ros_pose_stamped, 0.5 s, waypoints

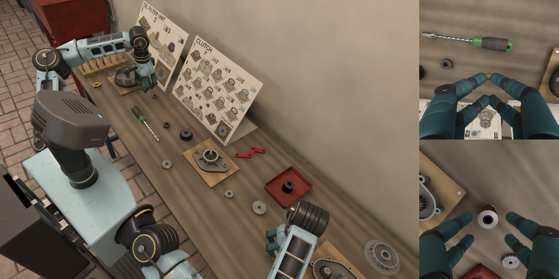R 329 -481 79, 0 0 -100, -54 84 0, 46, tips 19 -31 131, 19 31 131, -19 31 131, -19 -31 131. L 488 301 141, 0 1 -100, 10 99 1, 4, tips 18 9 131, 19 -11 131, -19 -5 130, -19 5 130. Base. Camera -21 -451 850, 51 40 -76, 66 -75 5
right_pose: {position: {x: 0.3291, y: -0.4810, z: 0.0795}, orientation: {x: -0.283, y: 0.959, z: 0.001, w: 0.003}}
right_gripper: {position: 0.0459}
right_thumb: {thumb_x: 0.0187, thumb_y: -0.0308, thumb_z: 0.1310}
right_index: {index_x: 0.0186, index_y: 0.0313, index_z: 0.1309}
right_middle: {middle_x: -0.0186, middle_y: 0.0315, middle_z: 0.1308}
right_ring: {ring_x: -0.0186, ring_y: -0.0312, ring_z: 0.1311}
left_pose: {position: {x: 0.4883, y: 0.3009, z: 0.1413}, orientation: {x: 0.051, y: 0.999, z: 0.003, w: 0.001}}
left_gripper: {position: 0.0040}
left_thumb: {thumb_x: 0.0184, thumb_y: 0.0094, thumb_z: 0.1309}
left_index: {index_x: 0.0186, index_y: -0.0108, index_z: 0.1306}
left_middle: {middle_x: -0.0186, middle_y: -0.0052, middle_z: 0.1298}
left_ring: {ring_x: -0.0186, ring_y: 0.0052, ring_z: 0.1300}
base: {forward: 0.0000, left: 0.0000, turn_left: 0.000}

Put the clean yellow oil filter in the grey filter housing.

right_pose: {position: {x: 0.3307, y: -0.4820, z: 0.0414}, orientation: {x: -0.283, y: 0.959, z: 0.001, w: 0.002}}
right_index: {index_x: 0.0186, index_y: 0.0318, index_z: 0.1309}
right_middle: {middle_x: -0.0186, middle_y: 0.0315, middle_z: 0.1307}
right_ring: {ring_x: -0.0186, ring_y: -0.0316, ring_z: 0.1310}
left_pose: {position: {x: 0.4885, y: 0.3008, z: 0.1413}, orientation: {x: 0.051, y: 0.999, z: 0.002, w: 0.001}}
left_gripper: {position: 0.0006}
left_thumb: {thumb_x: 0.0184, thumb_y: -0.0048, thumb_z: 0.1245}
left_index: {index_x: 0.0186, index_y: 0.0116, index_z: 0.1193}
left_middle: {middle_x: -0.0186, middle_y: 0.0133, middle_z: 0.1185}
left_ring: {ring_x: -0.0186, ring_y: -0.0143, ring_z: 0.1185}
base: {forward: 0.0001, left: 0.0001, turn_left: 0.000}
